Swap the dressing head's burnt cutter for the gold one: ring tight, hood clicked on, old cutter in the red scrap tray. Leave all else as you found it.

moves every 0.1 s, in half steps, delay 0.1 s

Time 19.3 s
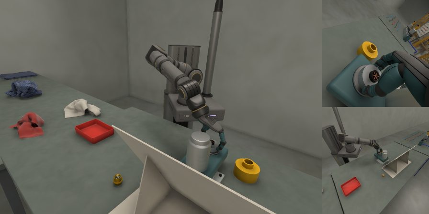C523 R550592381500600500578499438048t511508604i517568605m503568605e496525464

hold
R500500496t500521497i500486498m501492498
R500500492t500502500i500499500m500499500
R504500490t500499500i500501500m500501500
R506500488t500499500i499502500m500502500
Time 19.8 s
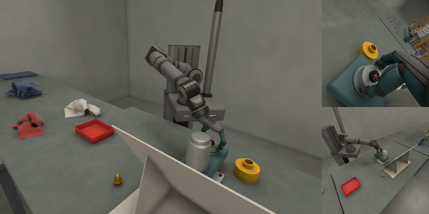C523 R551592381501600500579499438050t512506604i518569605m503569605e496525463

R509500484t499500500i500503500m500503500
R509500478t499500500i500503500m500504500
R507500468t500496500i500508500m500508500
R507500458500500502500t500497500i500509500m500509500
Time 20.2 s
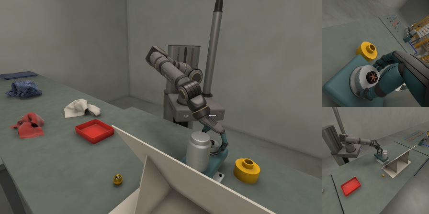C523 R551592378501600500579499438060t512499604i518572605m503572605e498526461

R516500450t500500501i500506500m500505500
R528500449t500504501
R545500459t501507501
R559500476t503511502
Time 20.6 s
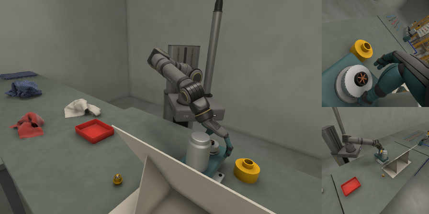C523 R553592371500600500579500439075t509491603i518579605m503578605e501528454

R564500502t507512502
R557500528t511510502e512482500
R538502551t514506501e497476520
R514502562t516500501
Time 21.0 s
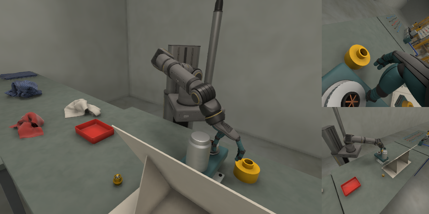C523 R562591370499600500579500439057t504509604i518579605m503578605e504525452

R484502560t513493500
R460502547t508489500
R445502524t502487500
R440502502t498486499
